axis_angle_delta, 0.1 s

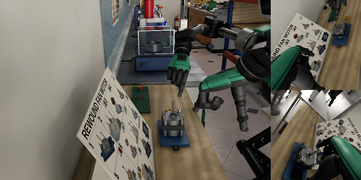R 433 -55 1014, 15 14 -98, 16 97 16, 72, tips 15 -13 123, 15 105 124, 6 44 74, -10 40 66, -21 39 59. L 402 285 1091, 2 -1 -100, -71 71 -2, 72, tips 15 12 123, 15 -105 124, 6 -44 75, -10 -40 66, -21 -39 59. Base. Camera 573 762 1363, 3 -92 -39, -100 -2 -3

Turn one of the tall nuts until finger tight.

right position: 0.6 0.3 -0.2; rotation: -0.35 0.94 0.00 1.7; gripper: 6.4; thumb: 0.0 0.8 0.1; index: 0.0 -0.3 0.1; middle: 0.0 0.0 0.0; ring: 0.0 0.0 -0.1; little: 0.0 0.0 0.0
left position: 0.0 0.0 0.0; gripper: 6.8; thumb: 0.0 -0.4 0.1; index: 0.0 0.8 0.1; middle: 0.0 0.0 0.1; ring: 0.0 0.0 0.0; little: 0.0 0.0 0.0
base: 0.0 0.0 0.0
